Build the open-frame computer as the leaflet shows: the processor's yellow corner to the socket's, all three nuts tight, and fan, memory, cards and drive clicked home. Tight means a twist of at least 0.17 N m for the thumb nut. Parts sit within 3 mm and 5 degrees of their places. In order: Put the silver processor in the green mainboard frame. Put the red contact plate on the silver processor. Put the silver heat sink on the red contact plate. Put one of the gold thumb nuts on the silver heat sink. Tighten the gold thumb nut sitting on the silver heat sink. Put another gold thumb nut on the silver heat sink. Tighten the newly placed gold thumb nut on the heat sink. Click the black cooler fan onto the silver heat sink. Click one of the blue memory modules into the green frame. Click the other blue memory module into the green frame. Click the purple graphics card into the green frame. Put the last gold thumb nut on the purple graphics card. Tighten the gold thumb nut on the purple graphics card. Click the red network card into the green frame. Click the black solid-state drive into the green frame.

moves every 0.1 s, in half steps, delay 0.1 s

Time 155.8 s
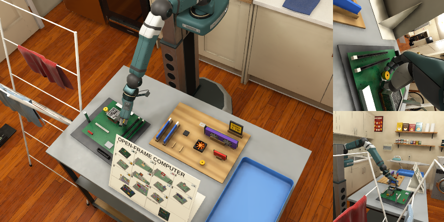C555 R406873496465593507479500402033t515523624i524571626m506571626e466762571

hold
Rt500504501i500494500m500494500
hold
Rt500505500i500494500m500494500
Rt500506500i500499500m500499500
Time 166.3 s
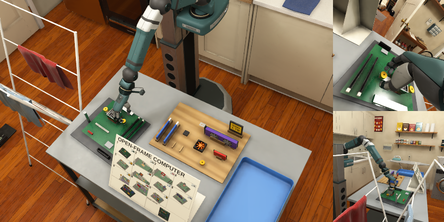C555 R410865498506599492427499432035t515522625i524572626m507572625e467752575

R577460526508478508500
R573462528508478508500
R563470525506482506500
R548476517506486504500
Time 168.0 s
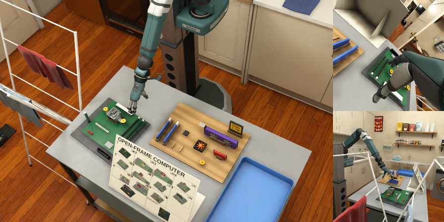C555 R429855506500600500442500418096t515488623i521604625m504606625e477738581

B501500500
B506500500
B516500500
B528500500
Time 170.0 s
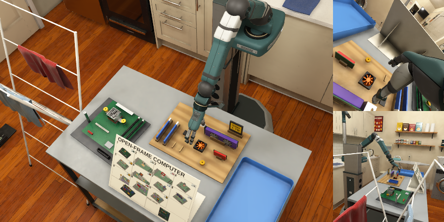C555 R500855460500600500442500418096t515487623i521604625m504606625e547738535

hold
hold
hold
hold
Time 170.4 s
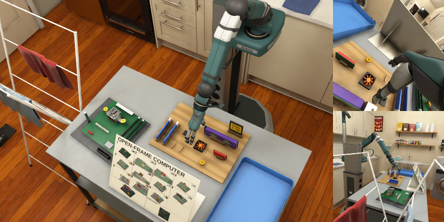C555 R499855460500600500442500418096t515487623i521604625m504606625e547738535

hold
hold
R510512496500498500500t500509502i500496501m500495500
R520524492500496500500t500517502i500488501m500488500
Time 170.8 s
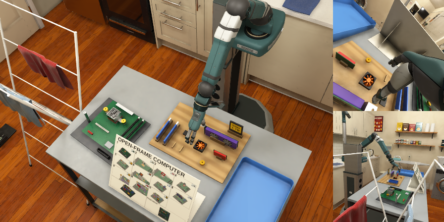C555 R499855460500600500442500418096t515488623i521604625m504606625e547738535

R522530490500494500500i500490500m500488500
R518524490t500510500i500493499m500488500
R512514494500498500500t500502499i500495499m500495500
Rt500502500i500497500m500495500
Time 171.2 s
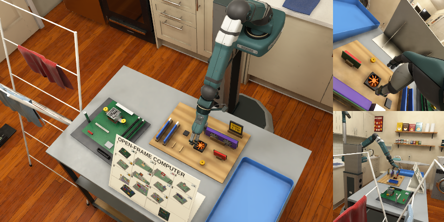C555 R503861458500600500445500417071t516505625i521591626m504591625e547741532

Rt500502500i501500500m500499500
Rt500512500i500495500m500496500
R500504500t500504500i500497500m500498500
R500526500t499497500i500499500m500499500
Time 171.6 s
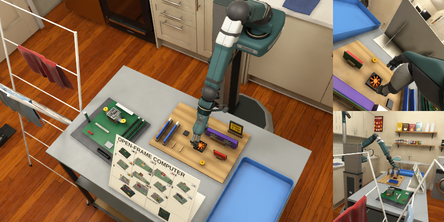C555 R503861458500600500445500416059t516512625i521586626m504587625e547741532

R500552500
R500562498
R500558498
R500546500
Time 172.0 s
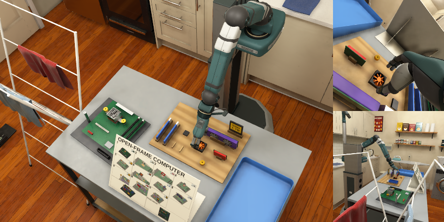C555 R503871458500600500445500416066t515506625i521587626m504587625e544748527

R500536502
R500530500
R500526500
R500516500
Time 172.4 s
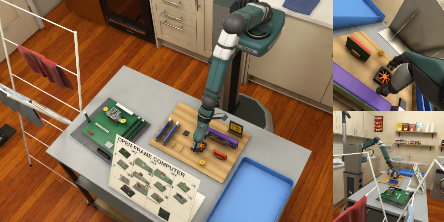C555 R503879458500600500445500416066t515506625i521587626m504587625e543753525

hold
R500500500
Rt500503500i500496500m500495500
hold
Ri500496500m500495500
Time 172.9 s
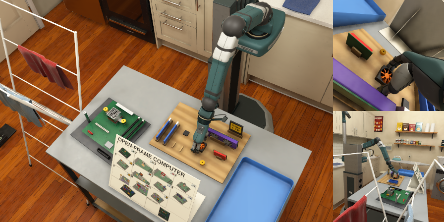C555 R503880458500600500445500416062t515507625i521585626m504585625e543754525

Rt500503500i500496500m500495500
Rt500503500i500495500m500495500
Rt500503500i500495500m500495500
Rt500503500i500495500m500495500
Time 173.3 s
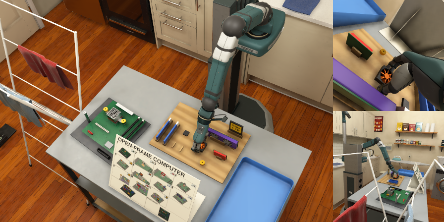C555 R503880458500600500445500416053t515511625i521579626m504579625e543754525

Rt500504500i500494500m500495500
Rt500504500i500494500m500495500
Rt500501500i500499500m500499500
Rt501507499i500496499m500499499
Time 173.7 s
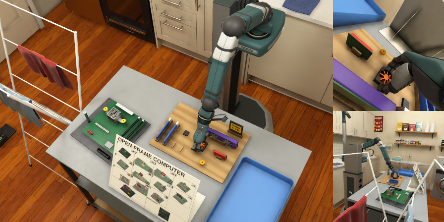C555 R503880458500600500445500416047t515512625i521574626m504574626e543754525

Rt501514498i500493498m500497499
Rt501517498i500490498m500495499
Rm500495499
Rt501517498i499488498m500493499
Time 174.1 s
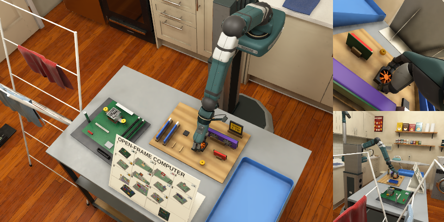C555 R503880458500600500445500416045t515514624i521574625m504574625e543754525

hold
Rm500493498
R500496500
R500480500
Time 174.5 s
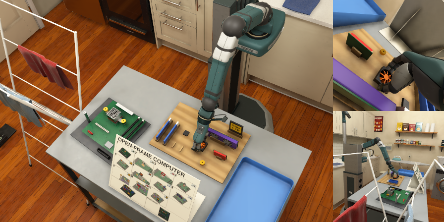C555 R503880458500600500445500416045t515514625i521574625m504573625e543753525

R498460502
R488446508500502500500
R478440514500504500500
R472440519500506500500
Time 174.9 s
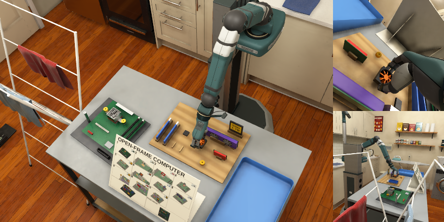C555 R500868460500600500444500417045t515514625i521573625m504573625e544747529

R472446519500508500500
R482468514
R492488506
hold
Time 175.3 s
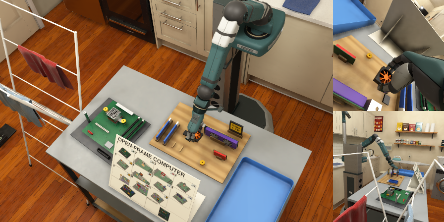C555 R497863462500600500441500419045t515514625i521573625m504573625e544742533

hold
R496498502502500500500
R494498504
hold
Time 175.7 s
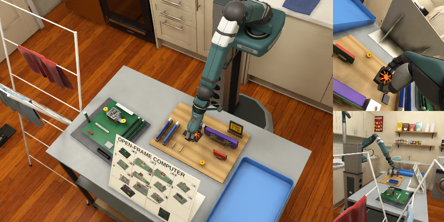C555 R497862462500600500441500419045t515514625i521573625m504573625e544742533

R498500502t500517497i500489498
hold
hold
hold
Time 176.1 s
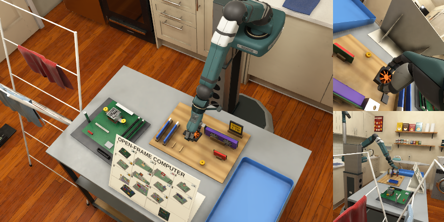C555 R496862462500600501441500419045t515513624i521573625m504573625e544742533

B495500500
B487500500
B476500500
B467500500
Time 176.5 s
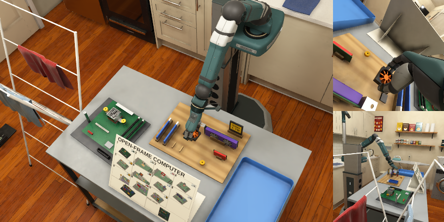C555 R491862466500600501441500419045t515513624i521573625m504573625e540742536

B458500500
B450500500
B443500499
B437500499
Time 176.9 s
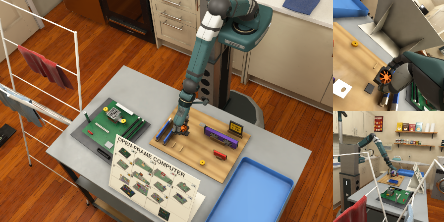C555 R473862477500600501441500419045t515513624i521573625m504573625e523742546

B432500499
B428500500
B427500500
B426500500
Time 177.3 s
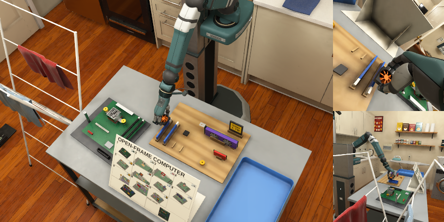C555 R449862494500600500441500419045t515513624i521573625m504573625e499742562

B427500500
B429500499
B433500499
B439500499
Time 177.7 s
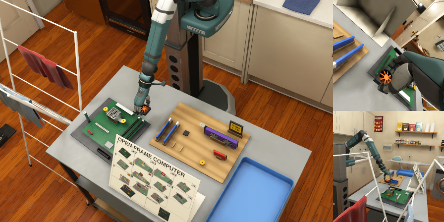C555 R425862509500600500441500419045t515513624i521573625m504573625e475742578

B445500500
B452500500
B460500500
B469500500
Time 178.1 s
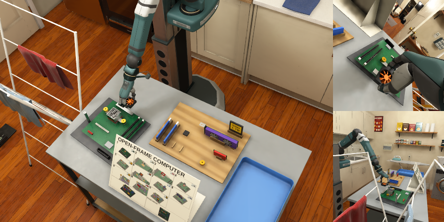C555 R410862519500600500441500419045t515513624i521573625m504573625e458742589

B479500500
B489500500
hold
hold
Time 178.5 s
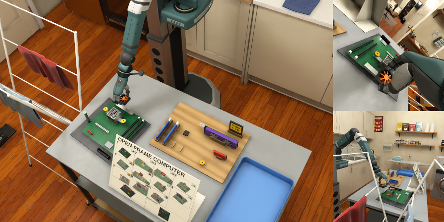C555 R406862522500600500441500419045t515513624i521573625m504573625e453742592

hold
hold
R496500498
R483500478
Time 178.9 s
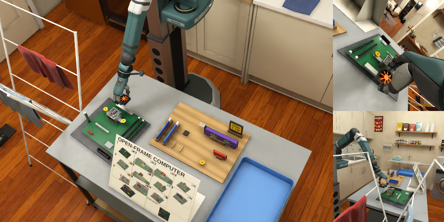C555 R405862521500600501441500419045t515513624i521573625m504573625e453742592

R467500455
R452500437
R448500433
R453498441
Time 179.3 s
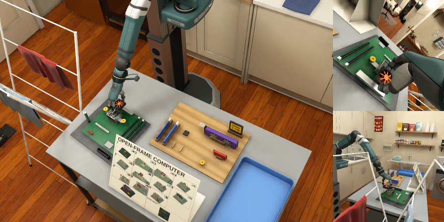C555 R396863509500600501441501419045t515513624i521573625m504573625e450750588

R463498455
R479498474
hold
hold
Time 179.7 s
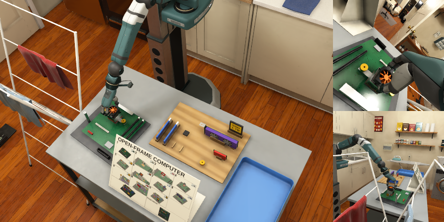C555 R392862504500600501441501419045t515513624i521573625m504573625e448756586

hold
R500508500498504498500
R500514498
R500518498498504498500
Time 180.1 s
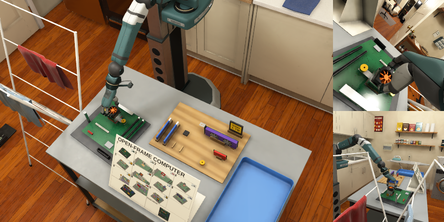C555 R392864504501600500439500420045t515513624i521573625m504573625e448757585

R500518500
hold
R500504500
hold
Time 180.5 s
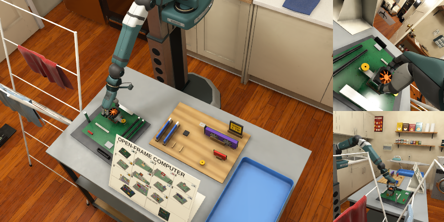C555 R392866504501600499439500421045t514513624i521573625m504573625e447758585

hold
Rt501509499i500495499m500497499
Rt500501500i500500501m500500501
Rt500498500i500502500m500502500
Rt500496500i500504500m500504500
Rt500494500i500509499m500509499
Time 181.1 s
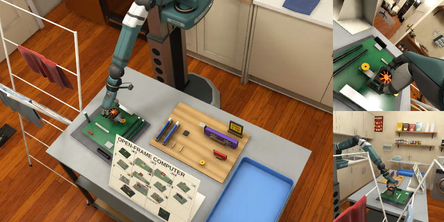C555 R392866504501600499439500421049t514511624i521575626m504575625e447758585

Rt501496500m500508500
Rt501501500
Ri500501500
R502496502
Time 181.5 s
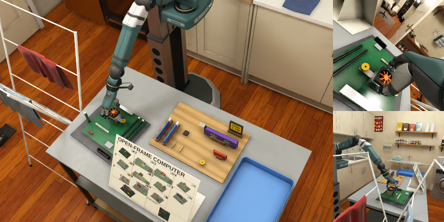C555 R392866504501600499439500421060t515508624i521584625m504583625e447758585

R502488504
R502482506498502498500
R502480506498504498500
R502486504
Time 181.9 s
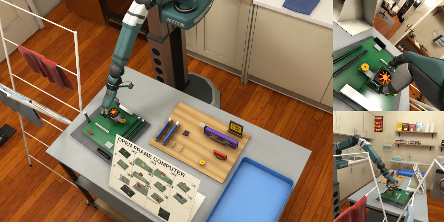C555 R393864505502600499438500422058t515510624i521583625m504584625e448755586

R502492502
hold
hold
Rt500512500i500488500m500488500
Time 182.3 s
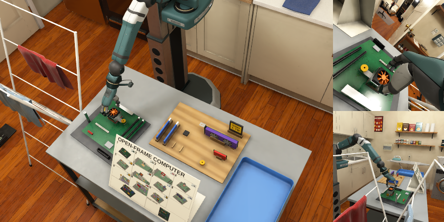C555 R393862505502600498437500422058t515510624i521583625m504584625e448755586

hold
Rt500512500i500488500m500488500
Rt500510500i500495500
Rt500508500i500495500m500495500
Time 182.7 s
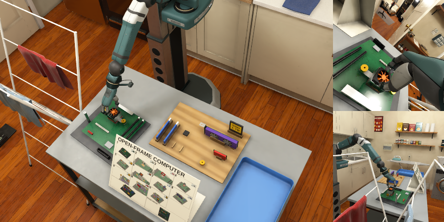C555 R393862505502600498437500422033t515522624i521570625m504571625e448755586

Rt500503500i500495500m500495500
Ri500499500m500499500
Rt500506499i500496499m500497499
Rt500503499i500498499m500498499
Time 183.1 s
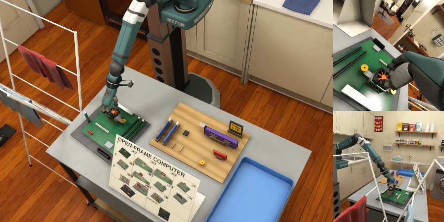C555 R393862505502600498437500422024t515527624i521566625m504566625e448755586

Rt500508498i500494499m500496499
Rt500498501i500502501m500501501
Rt500502500i500499500m501500500
Rt500496501i500502501m500501501
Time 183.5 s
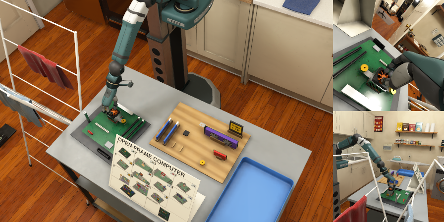C555 R393862505502600498437500422018t515531624i521564625m504565625e448755586

R500506500
R500518500
R500528500
R502536500i500501500m500501500
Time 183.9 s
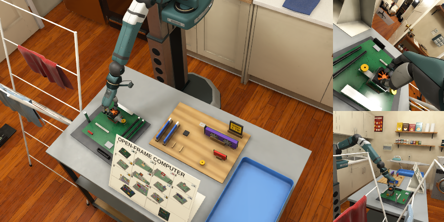C555 R393863505502600498437499422020t515529624i521564625m504564625e448756586

R502542502
Rm500502500
R500534502t500500501
R500522502i500502500
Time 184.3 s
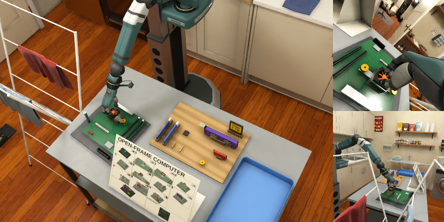C555 R393864505502600498437500422020t515529624i521564625m504564625e448756585

R500508502
R500496502m500501501
R500490500
Ri500499500
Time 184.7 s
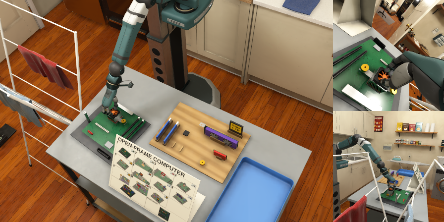C555 R393863505502600499437500422022t515529625i521566625m504566626e448755586

R500496502m500499500
hold
hold
hold
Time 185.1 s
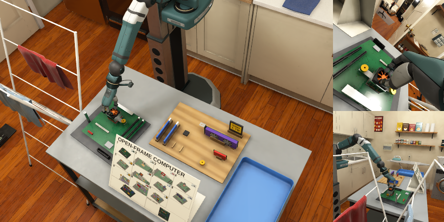C555 R393862505502600498437500422021t515529625i521565625m504565626e448755586

R512484502500498500500
R528472505502496500500
R554476511502492500500
R576492518504488500500
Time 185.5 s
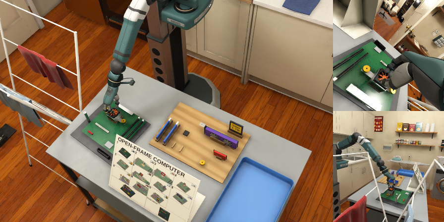C555 R398859506502600499440501420021t515529625i521565625m504565626e451750587

R589498520504486500500
R589502522504486500500
R568512518504490500500
R544524513502494500500
